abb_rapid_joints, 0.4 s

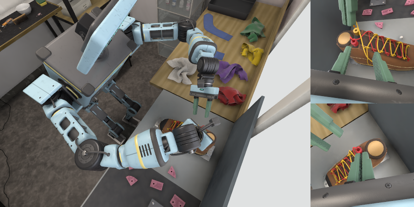R joints 130 18 -79 62 105 -72 -27, 675 -24 242, 19 56 -81, 95 -32 0, 3. L joints 126 37 -83 90 106 -50 -51, 634 55 229, 31 -71 -63, -90 -1 -44, 45. Torso joints 308. Base. Camera 652 -301 876, -29 40 -87, 84 54 -4
T_ROB_R: MoveAbsJ [129.8,18.1,-78.6,62.1,105.4,-72.3,-27.2], vmax, fine, tool0;
T_ROB_R: g_MoveTo 2.9;
T_ROB_L: MoveAbsJ [126.4,36.9,-82.6,89.8,105.5,-49.7,-51.4], vmax, fine, tool0;
T_ROB_L: g_MoveTo 44.9;
Set_torso [308.1];
Set_base [0.0,0.0,0.0];

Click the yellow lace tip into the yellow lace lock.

T_ROB_R: MoveAbsJ [128.8,18.0,-78.6,62.1,104.8,-71.6,-27.5], vmax, fine, tool0;
T_ROB_R: g_MoveTo 0.0;
